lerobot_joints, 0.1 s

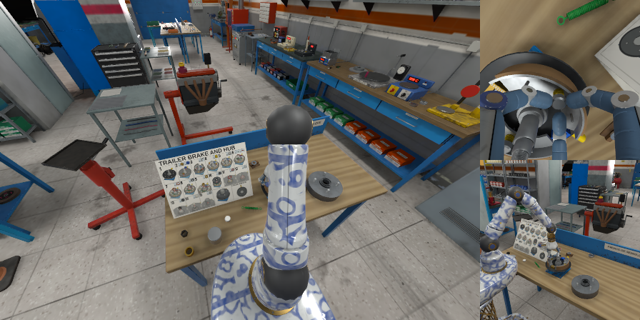R joints 14 31 -14 115 17 34 -56, 439 -177 921, 3 2 -100, 96 27 3, 21, tips 0 -19 131, 15 8 131, -16 9 131. Torso joints 589. Base. Head -18 46. Camera 17 126 1615, 66 -21 -72, -31 -95 0
{"j1.pos": 14.3, "j2.pos": 31.5, "j3.pos": -14.4, "j4.pos": 115.3, "j5.pos": 16.7, "j6.pos": 34.4, "j7.pos": -55.8, "grip.pos": 15, "thumb_x.pos": 0.0, "thumb_y.pos": -19.0, "thumb_z.pos": 131.1, "index_x.pos": 15.4, "index_y.pos": 8.4, "index_z.pos": 131.4, "middle_x.pos": -16.2, "middle_y.pos": 8.6, "middle_z.pos": 131.2, "t1.pos": 589.4, "forward.pos": 0.0, "left.pos": 0.0, "turn_left.pos": 0.0, "pan.pos": -18.0, "tilt.pos": 45.8}

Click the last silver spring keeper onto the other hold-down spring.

{"j1.pos": 11.4, "j2.pos": 31.1, "j3.pos": -16.6, "j4.pos": 114.4, "j5.pos": 14.1, "j6.pos": 36.4, "j7.pos": -52.6, "grip.pos": 17, "thumb_x.pos": 0.0, "thumb_y.pos": -19.2, "thumb_z.pos": 132.0, "index_x.pos": 17.4, "index_y.pos": 10.4, "index_z.pos": 132.4, "middle_x.pos": -17.1, "middle_y.pos": 9.5, "middle_z.pos": 132.2, "t1.pos": 589.4, "forward.pos": 0.0, "left.pos": 0.0, "turn_left.pos": 0.0, "pan.pos": -17.9, "tilt.pos": 45.8}
